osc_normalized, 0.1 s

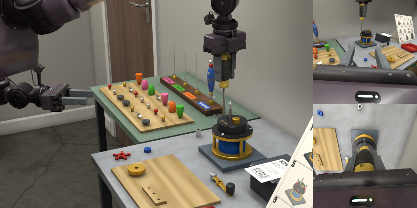R 519 -415 232, 0 0 -100, 94 -33 0, 33. L 297 -77 159, 50 -87 1, -87 -50 0, 49. Base. Camera -629 -1207 693, 69 63 -36, 67 -75 -4

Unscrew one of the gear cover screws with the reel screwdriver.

[0.001, -0.001, 0.018, 0.000, 0.000, 0.000, 1.00, 0.000, 0.000, 0.000, 0.000, 0.000, 0.000, 0.10, 0.000, 0.000, 0.000]
